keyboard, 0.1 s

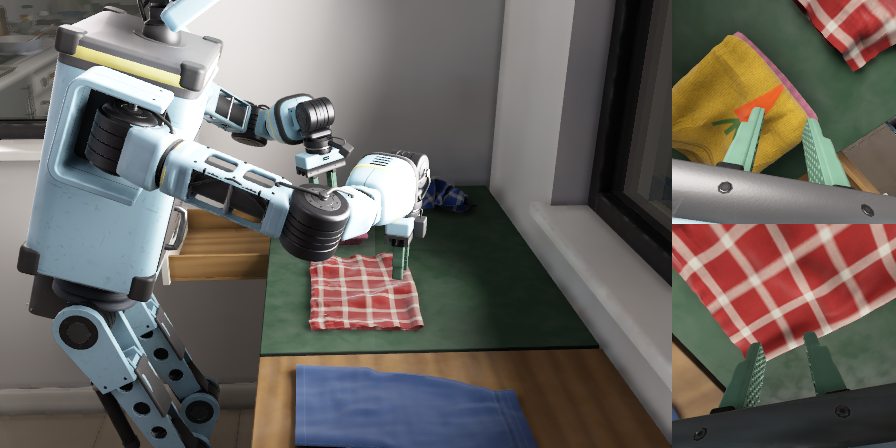R 129 638 1322, -2 100 -1, 28 1 96, 37. L -26 609 1647, 10 99 1, -79 9 -60, 37. Base. Camera 1533, 0 38 93, 100 0 0

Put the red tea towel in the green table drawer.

R> d2 f2 w7 q2 L> d3 s21 q4
